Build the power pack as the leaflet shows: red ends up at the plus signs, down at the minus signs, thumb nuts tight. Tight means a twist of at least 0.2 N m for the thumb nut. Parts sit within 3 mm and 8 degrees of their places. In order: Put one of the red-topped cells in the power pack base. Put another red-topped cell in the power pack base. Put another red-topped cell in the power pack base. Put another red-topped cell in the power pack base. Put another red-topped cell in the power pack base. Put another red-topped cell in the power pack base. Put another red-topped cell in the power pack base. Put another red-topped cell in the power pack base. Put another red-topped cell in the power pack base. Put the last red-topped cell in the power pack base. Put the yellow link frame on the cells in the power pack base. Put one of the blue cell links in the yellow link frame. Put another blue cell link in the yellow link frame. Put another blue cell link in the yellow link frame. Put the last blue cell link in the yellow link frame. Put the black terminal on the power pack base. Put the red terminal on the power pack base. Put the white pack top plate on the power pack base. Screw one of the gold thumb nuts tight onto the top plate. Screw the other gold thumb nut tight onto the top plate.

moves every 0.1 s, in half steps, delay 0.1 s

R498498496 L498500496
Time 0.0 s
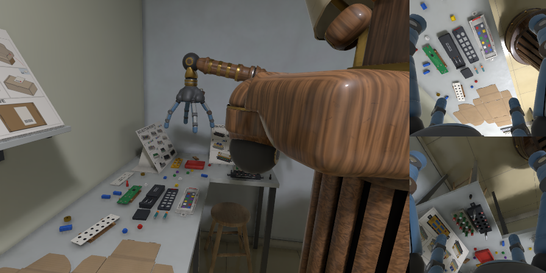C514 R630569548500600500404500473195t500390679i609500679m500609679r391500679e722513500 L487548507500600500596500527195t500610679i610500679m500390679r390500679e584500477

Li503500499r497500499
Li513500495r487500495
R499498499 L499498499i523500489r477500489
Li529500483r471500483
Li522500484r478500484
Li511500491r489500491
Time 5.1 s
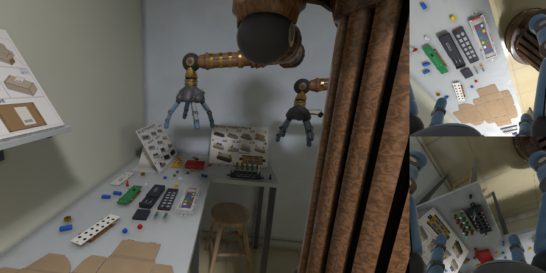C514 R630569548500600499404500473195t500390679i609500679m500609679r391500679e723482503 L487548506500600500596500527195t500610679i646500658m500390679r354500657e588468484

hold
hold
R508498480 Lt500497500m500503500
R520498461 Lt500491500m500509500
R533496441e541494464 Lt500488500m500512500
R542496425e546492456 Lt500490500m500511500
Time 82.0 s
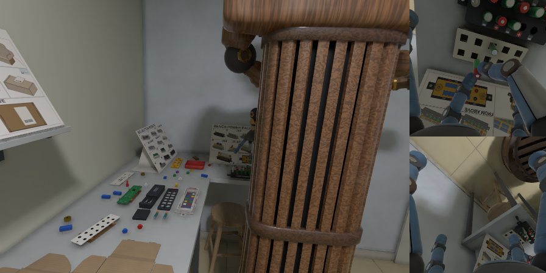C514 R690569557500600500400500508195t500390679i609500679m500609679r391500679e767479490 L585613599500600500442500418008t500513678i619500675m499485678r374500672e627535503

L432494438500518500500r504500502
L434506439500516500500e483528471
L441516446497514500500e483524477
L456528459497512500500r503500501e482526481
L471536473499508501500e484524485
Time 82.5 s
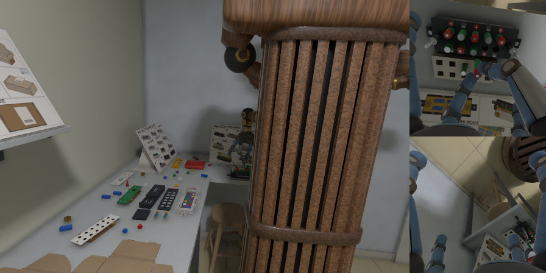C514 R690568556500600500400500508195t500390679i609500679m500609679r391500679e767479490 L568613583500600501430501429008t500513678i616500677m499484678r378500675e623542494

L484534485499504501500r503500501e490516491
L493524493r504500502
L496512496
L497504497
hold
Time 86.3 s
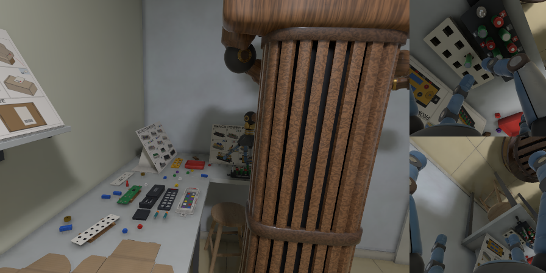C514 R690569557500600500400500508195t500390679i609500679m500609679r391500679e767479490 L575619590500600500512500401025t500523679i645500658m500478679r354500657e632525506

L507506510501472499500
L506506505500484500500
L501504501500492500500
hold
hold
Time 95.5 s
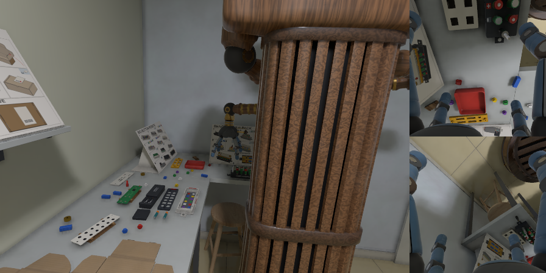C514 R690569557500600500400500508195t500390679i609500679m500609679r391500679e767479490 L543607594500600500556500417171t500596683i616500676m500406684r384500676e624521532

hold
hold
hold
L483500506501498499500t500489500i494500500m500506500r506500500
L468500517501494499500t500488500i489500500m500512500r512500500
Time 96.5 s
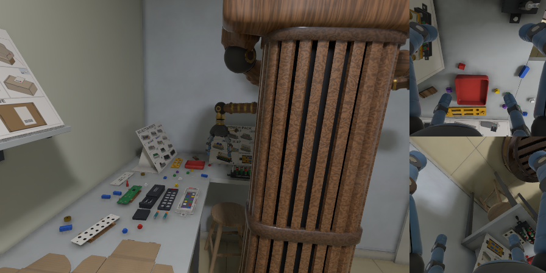C514 R690569557500600500400500508195t500390679i609500679m500609679r391500679e767479490 L527607604500600499566499425162t500593679i591500679m500412679r411500679e614522546

L426498549503482500500t500493500i489500500m500512500r512500500e439496564
L427498550501482501500t500492500i489500500m500512500r512500500e436496561
L427498553501482501500t500491500i489500500m500512500r512500500e433494558
L429498554501480501500t500491500i489500500m500512500r512500500e432490557
L430498555503480500500t500491500i489500500m500512500r512500500
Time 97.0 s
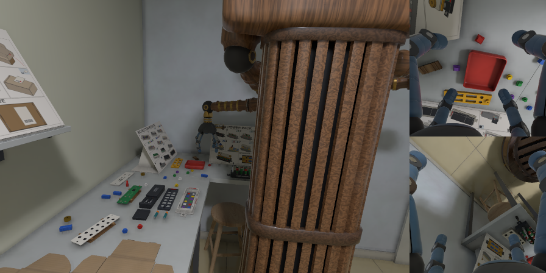C514 R690569557500600500400500508195t500390679i609500679m500609679r391500679e767479489 L507607619500600499579499438131t500581679i574500679m500430679r429500679e596520564

L432500560503482500500t500491500i488500500m500512500r512500500
L432500560501482501500t500490500i488500500m500512500r512500500
L436502561501480501500t500489500i488500500m500512500r512500500
L440508562503480500500t500488500i487500500m500512500r512500500
L445522560503482500500t500488500i487500500m500512500r512500500e419494532
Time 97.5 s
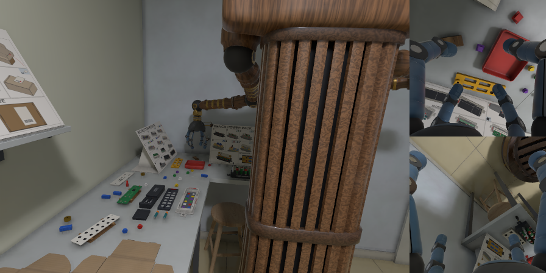C514 R690569557500600500400500508195t500390679i609500679m500609679r391500679e767479489 L489608635500600499589499454097t500565679i556500679m500448679r448500679e575517577

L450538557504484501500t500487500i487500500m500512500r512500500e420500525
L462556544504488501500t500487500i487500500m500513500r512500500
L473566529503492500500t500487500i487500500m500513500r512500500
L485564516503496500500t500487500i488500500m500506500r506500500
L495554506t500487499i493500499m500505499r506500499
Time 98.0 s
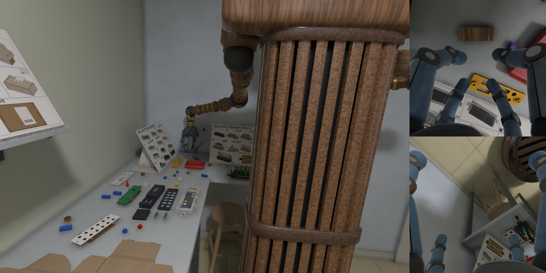C514 R690569557500600500400500508195t500390679i609500679m500609679r391500679e767479489 L478621648501600499594499465057t500544679i536500680m500467679r466500679e553519582

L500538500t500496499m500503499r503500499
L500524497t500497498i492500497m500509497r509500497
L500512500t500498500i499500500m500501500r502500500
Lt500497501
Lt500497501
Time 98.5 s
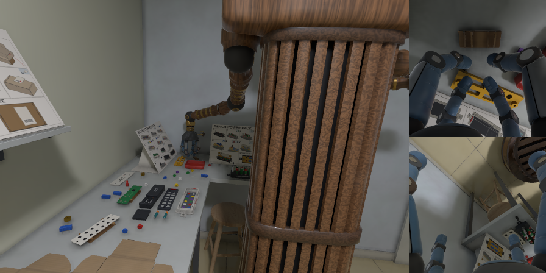C514 R690569556500600500400500508195t500390679i609500679m500609679r391500679e767479489 L478629649500600500594500465042t500534678i528500678m500473678r472500678e549524580

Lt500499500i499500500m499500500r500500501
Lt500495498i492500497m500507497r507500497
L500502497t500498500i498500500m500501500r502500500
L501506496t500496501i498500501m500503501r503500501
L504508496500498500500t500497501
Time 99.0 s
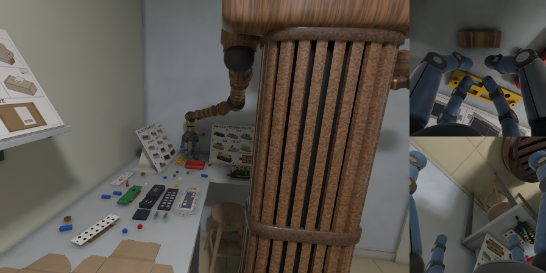C514 R690569557500600500400500508195t500390679i609500679m500609679r391500679e767479489 L478630649500600500594500465036t500530678i526500678m500474678r474500678e549524580

L504508496t500495500e497498500
L504508496t500495498i493500497m500506497r507500497
L503508497t500499500i499500500m500499500r500500499
L501510496m500499501
L501510496t500501501
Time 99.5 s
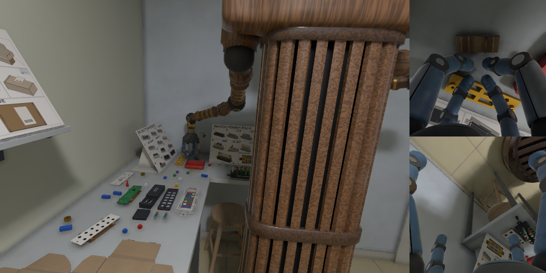C514 R690569557500600500400500508195t500390679i609500679m500609679r391500679e767479489 L479632648500600500594500466028t500524678i523500678m500477678r478500678e549524580

L501510496r499500501
L501510499i501500500
L503510500
L501508501
L503506500
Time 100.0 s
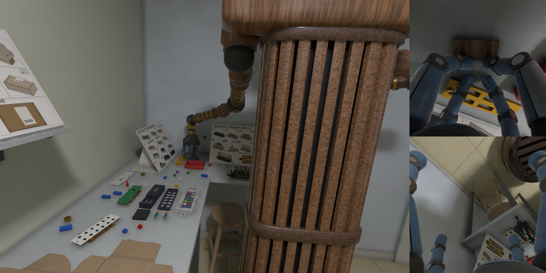C514 R690569557500600500400500508195t500390679i609500679m500609679r391500679e767479489 L480635648500600500594500466030t500525679i525500679m500475679r476500679e549526579

L506504503
L510502504
L511502502
L510502501
L509502502m501499500
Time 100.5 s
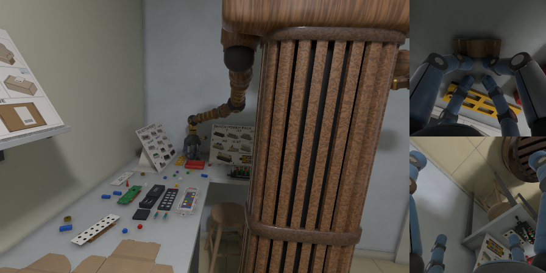C514 R690569556500600500400500508195t500390679i609500679m500609679r391500679e767479489 L483636649500600500594500466029t500525679i525500679m499476679r476500679e549526579

L510502504r499500500
L510502504
L510500504
L511500502
L511500502
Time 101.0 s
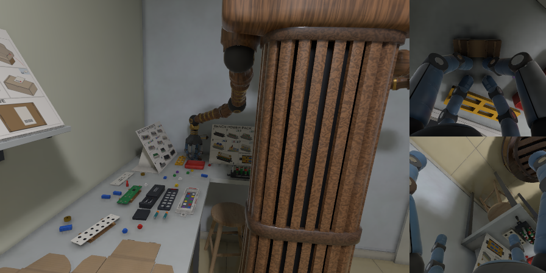C514 R690569557500600500400500508195t500390679i609500679m500609679r391500679e767479489 L485636650500600500594500466029t500524679i525500679m500475679r475500679e550526579

L509500502r500501500
L509500502
hold
L503500500
hold
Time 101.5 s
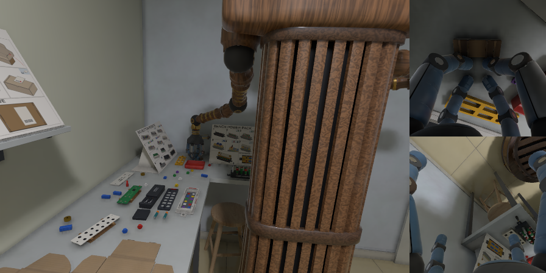C514 R690569557500600500400500508195t500390679i609500679m500609679r391500679e767479489 L488636651500600500594500466030t500524679i525500679m500475679r475500679e552526579

Lt500501500
L497500497
L497488497
L494472497500496500500r500499500
L481466497500484500500e496478513
L466472496500470500500t500501500i502500500m500498500r499500500
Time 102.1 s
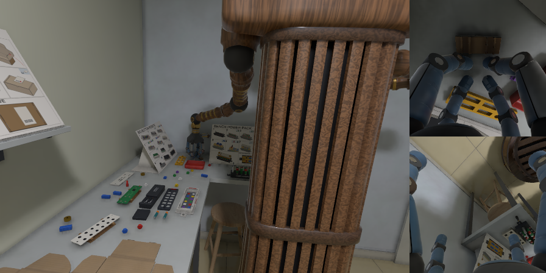C514 R690569557500600500400500508195t500390679i609500679m500609679r391500679e767479489 L487632651500600500595500468030t500525679i525500679m500475679r475500679e553525579

L449480494500454500500t500507500i507500500m500493500r493500500
L440488494499444499500t500512500i513500500m500488500r487500500
L437496491499440499500t500516500i516500500m500484500r483500500
L437500486500440500500t500517500i518500500m500482500r482500500e449492508
L444498476501440501500t500517500i518500500m500482500r482500500e466492507
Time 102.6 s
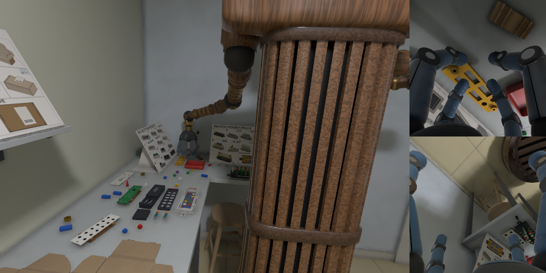C514 R690569557500600500400500508195t500390679i609500679m500609679r391500679e767479489 L473629650500600499599500516060t500540679i539500678m500461679r461500678e544521582

L453496465501440501500t500513500i515500500m500485500r485500500e483494504
L464498459500448500500t500508500
L474500457500456500500
L483500460500468500500
L490498469500480500500
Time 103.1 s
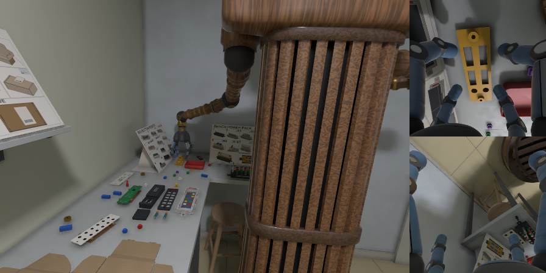C514 R690569556500600500400500508195t500390679i609500679m500609679r391500679e767479489 L463629640500600500579500561093t500557679i556500679m500444679r443500679e541520583

L495498482500488500500
L500500492
hold
hold
L500516494500502500500
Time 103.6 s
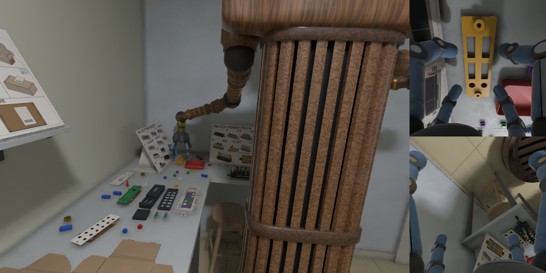C514 R690569557500600500400500508195t500390679i609500679m500609679r391500679e767479489 L462629637500600500574500567094t500557679i556500679m500443679r443500679e543520583

L500532492
L500536494500502500500
L500528497
L500514497
Le493496502
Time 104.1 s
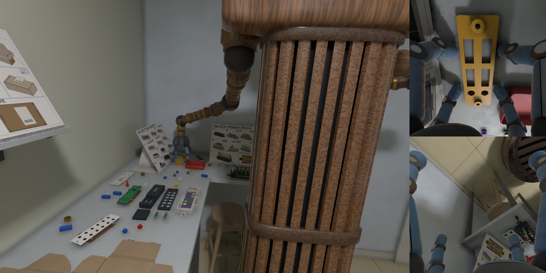C514 R690569557500600500400500508195t500390679i609500679m500609679r391500679e767479489 L462636636500600500575500566094t500557679i556500678m500444678r443500678e541524581

hold
Lt500497500i498500500m499502500r502500500
Lt500495500i496500500m499504500r504500500
Lt500495500
Lt500497500i496500500m500504500r504500500
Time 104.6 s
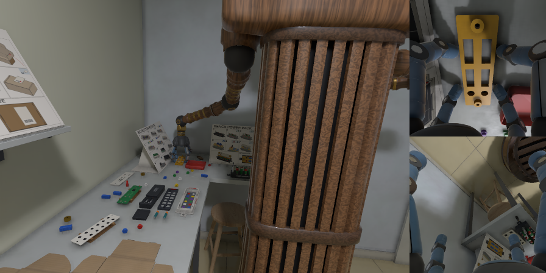C514 R690569557500600500400500508195t500390679i609500679m500609679r391500679e767479489 L463636636500600500575500566090t500554679i555500678m500444678r445500678e541523581

Li498500500m500502500r502500500
Lt500497499i496500499m500504499r504500499
Lm500504499
L500500497500506500500
L503500497500514500500t500498500i497500500r502500500
L506500497500522500500t500498500i497501500
L507500498500530500500
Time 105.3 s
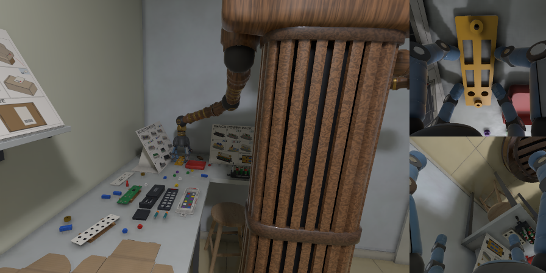C514 R690569557500600500400500508195t500390679i609500679m500609679r391500679e767479489 L463636636500600500580500560080t500550678i551499678m500450678r449500678e541524581

L508500497500534500500
L510500495500534500500m500501500
L510500495500534500500i497502499e506504500
L508500497500536500500
L508500497500536500500
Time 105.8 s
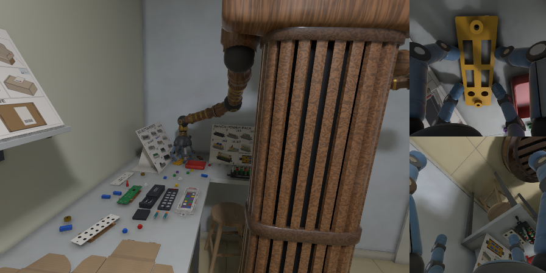C514 R690569557500600500400500508195t500390679i609500679m500609679r391500679e767479489 L466636636500600500595500532080t500550678i550499678m500450678r449500678e544525580

L510500495499534499500m499501500r502499500
L510500495500534497500
L508500497501534499500i498503500
L508500497500534500500
L508502497500532500500e501504499
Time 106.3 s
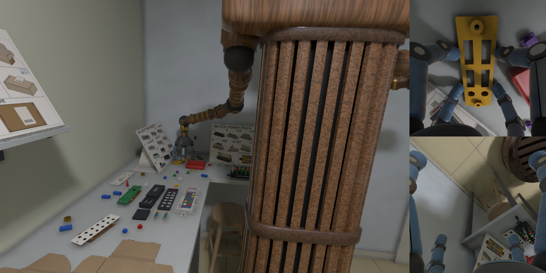C514 R690569557500600500400500508195t500390679i609500679m500609679r391500679e767479489 L469636635500600500600500499080t500550678i550500678m500450678r449500678e547528579

L507502495500528500500
L504500496500524500500
L503502497500518500500
L501502499500510500500r502498499
L500500497500504500500
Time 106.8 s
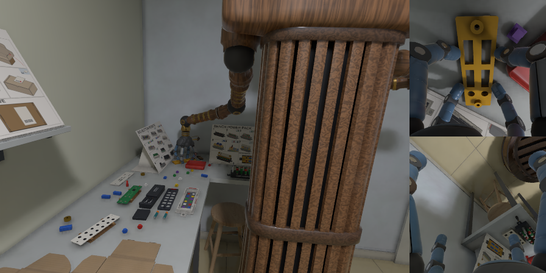C514 R690569557500600500400500508195t500390679i609500679m500609679r391500679e767479489 L470636635500600500597500477080t500550678i550500678m500450678r449500678e549529578

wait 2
Lr501500500
Lt500499500i499501500
Lt500501500i501500500m500499500r499500500
Lt500502500i502500500m500498500
Lt500502500i502500500m500497500r498500500
L499498499t500503500i503500500m500497500r497500500
L499482499t500503500i503500500m500497500r497500500
L499466499500496500500m500499500
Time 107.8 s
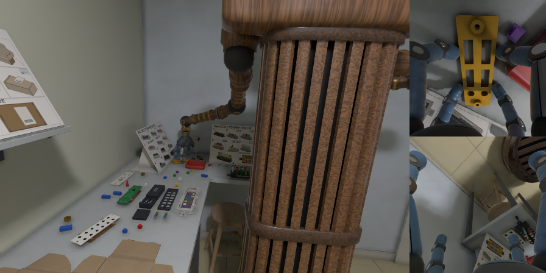C514 R690569557500600500400500508195t500390679i609500679m500609679r391500679e767479489 L470635635500600500597500476086t500553679i553500678m501447678r447500678e550529577

L499464499500486500500t500502500m500499500
L497470497499472499500i501500500r499500500
L496476496499458499500m499499500e499476513
L496482496500448500500m499499501r499500501e501472514
L497488497500442500500r499500501
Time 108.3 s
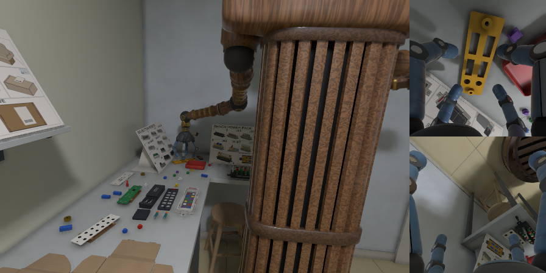C514 R690569556500600500400500508195t500390679i609500679m500609679r391500679e767479489 L470627635500600500600500501090t500555679i555500678m500445678r445500678e552524580

L497492497500442500500
L497496497500450500500
L497498497500460500500
L497500497500472500500
L497500497500482500500
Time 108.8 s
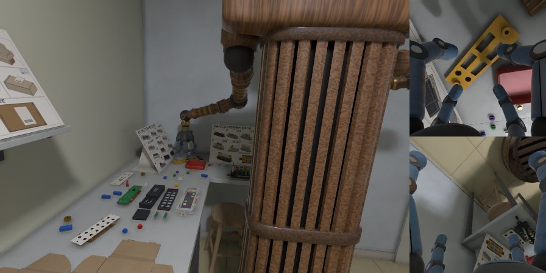C514 R690569557500600500400500508195t500390679i609500679m500609679r391500679e767479489 L470626634500600500589500546091t500555679i555500678m500445679r444500679e553520581

L499498499500490500500
hold
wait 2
Lt500503501i505500502m500497501r495500501
Lt500516504i524500504m500484503r479500503
Lt500535504i558500497m500465503r448500500
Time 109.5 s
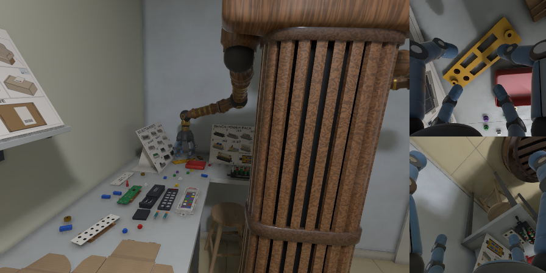C514 R690569557500600500400500508195t500390679i609500679m500609679r391500679e767479489 L470626634500600500586500552092t500556679i556500679m500444679r443500679e553520582

Lt500544500i573500484m500455500r426500484
Lt500534496i561500476m500463496r436500476
Lt500519496i527500486
Lt500508498i513500491r484500488
Li508500494
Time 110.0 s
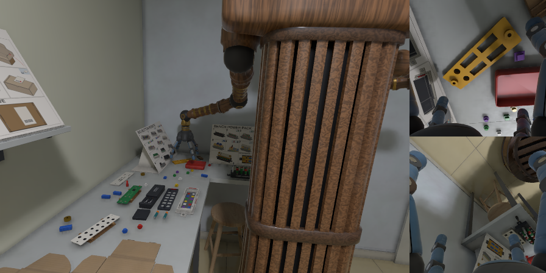C514 R690569557500600500400500508195t500390679i609500679m500609679r391500679e767479489 L470626634500600500586500552194t500607680i638500663m500393680r360500662e553520582

hold
L497500497t500496500m500502500
L497506497t500495500m500503501r501500500
L499512499t500494501i497500503m500505502r503500503
L499514499t500499500i500501500m500502500r499500499
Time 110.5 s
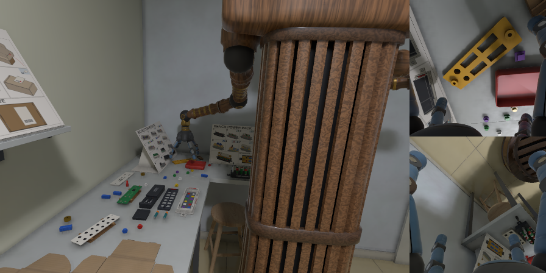C514 R690569557500600500400500508195t500390679i609500679m500609679r391500679e767479489 L470626634500600500586500552194t500607679i646500658m500393679r355500658e552520582

L499512499t500499501i499500501m500504501r501500501
Lt500502499i501500499m500498499r499500499
Lt500499500m500501500r498500498
Lt500498500i498500502m500503500r500500499
Lt500500499i502500498m500500499r497500497
